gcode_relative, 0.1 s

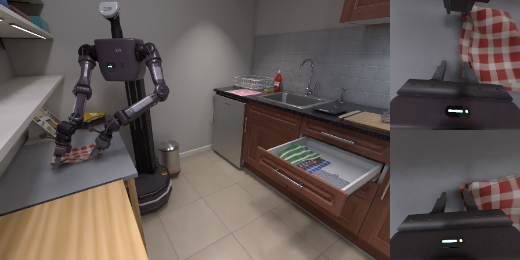R 639 -156 814, 25 -36 -90, -81 -59 0, 42. L 537 -19 811, 38 -53 -75, -81 -58 0, 42. Base. Camera 1386 693 1356, -91 -12 -39, -13 99 -2

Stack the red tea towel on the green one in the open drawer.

T1 G91 G1 X0.1 Y0.9 Z7.3
T2 G91 G1 X0.5 Y0.1 Z7.1
